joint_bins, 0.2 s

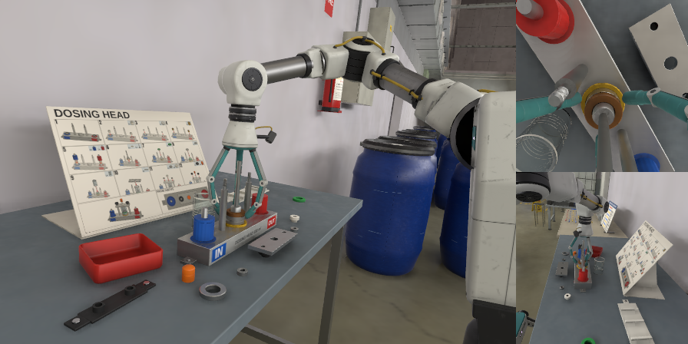R joints 126 29 -120 97 -66 73 116, 525 -55 67, 0 0 -100, -53 85 0, 54, tips 0 -33 200, 29 17 199, -29 16 199. Torso joints 258. Base. Camera 113 584 308, 48 -85 -19, -86 -51 9

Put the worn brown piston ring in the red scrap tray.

128 128 128 128 128 128 128 65 128 132 128 125 126 128 131 126 128 128 128 128 128
